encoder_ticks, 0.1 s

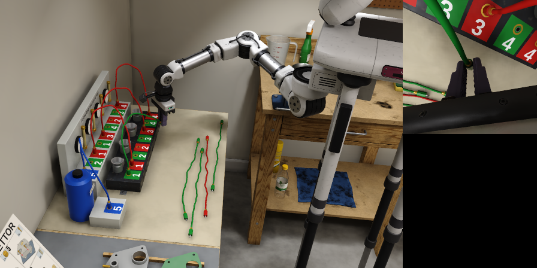R joints 42 105 -105 94 99 -76 -5, 794 11 96, 5 -8 -99, 81 -58 9, 12. Torso joints 660. Base. Camera 166 1473 1087, 25 -80 -55, -94 -33 5
2525,3245,858,3118,3174,1178,1996,12,660,0,0,2048

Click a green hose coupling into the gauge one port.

2562,3267,924,3125,3216,1176,1965,0,660,0,0,2048
